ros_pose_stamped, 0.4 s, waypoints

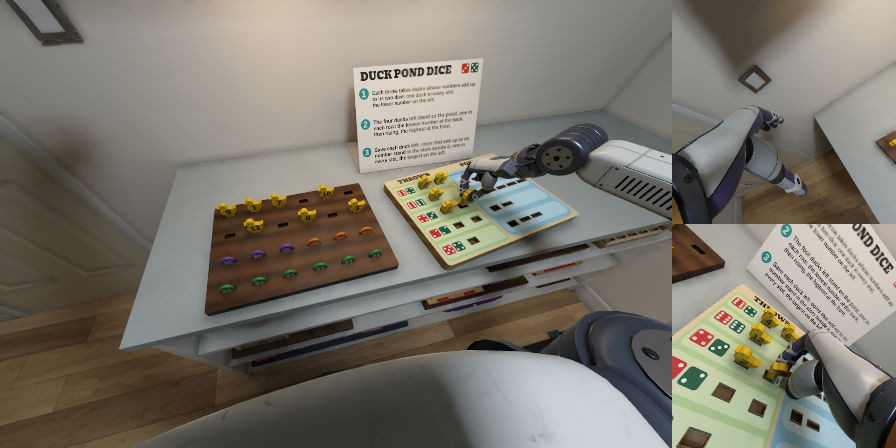R 457 -474 868, 0 0 -100, 99 11 0, 8, tips 16 34 124, 24 56 126, 7 58 125, -10 43 56, -22 42 51. L 607 380 1218, 0 0 -100, -100 0 0, 96, tips 15 12 123, 21 -106 124, 4 -106 125, -13 -107 122, -28 -104 102. Base. Head -15 51. Camera 124 -19 1285, 61 -16 -78, -25 -97 0
right_pose: {position: {x: 0.4571, y: -0.4737, z: 0.8676}, orientation: {x: 0.668, y: 0.744, z: 0.000, w: 0.001}}
right_gripper: {position: 0.0080}
right_thumb: {thumb_x: 0.0155, thumb_y: 0.0344, thumb_z: 0.1243}
right_index: {index_x: 0.0242, index_y: 0.0563, index_z: 0.1258}
right_middle: {middle_x: 0.0066, middle_y: 0.0584, middle_z: 0.1248}
right_ring: {ring_x: -0.0099, ring_y: 0.0431, ring_z: 0.0556}
right_little: {little_x: -0.0219, little_y: 0.0421, little_z: 0.0506}
left_pose: {position: {x: 0.6069, y: 0.3805, z: 1.2178}, orientation: {x: 0.707, y: -0.707, z: 0.000, w: 0.000}}
left_gripper: {position: 0.0960}
left_thumb: {thumb_x: 0.0151, thumb_y: 0.0120, thumb_z: 0.1231}
left_index: {index_x: 0.0211, index_y: -0.1057, index_z: 0.1242}
left_middle: {middle_x: 0.0040, middle_y: -0.1062, middle_z: 0.1253}
left_ring: {ring_x: -0.0125, ring_y: -0.1069, ring_z: 0.1215}
left_little: {little_x: -0.0281, little_y: -0.1044, little_z: 0.1022}
base: {forward: 0.0000, left: 0.0000, turn_left: 0.000}
head: {pan: -0.255, tilt: 0.893}

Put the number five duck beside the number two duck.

right_pose: {position: {x: 0.4572, y: -0.4730, z: 0.8584}, orientation: {x: 0.693, y: 0.721, z: 0.000, w: 0.001}}
right_gripper: {position: 0.0000}
right_thumb: {thumb_x: 0.0185, thumb_y: 0.0434, thumb_z: 0.1223}
right_index: {index_x: 0.0229, index_y: 0.0504, index_z: 0.1239}
right_middle: {middle_x: 0.0063, middle_y: 0.0547, middle_z: 0.1232}
right_ring: {ring_x: -0.0100, ring_y: 0.0426, ring_z: 0.0559}
right_little: {little_x: -0.0212, little_y: 0.0414, little_z: 0.0512}
left_pose: {position: {x: 0.6068, y: 0.3805, z: 1.2178}, orientation: {x: 0.707, y: -0.707, z: 0.000, w: 0.000}}
base: {forward: 0.0000, left: -0.0001, turn_left: 0.000}
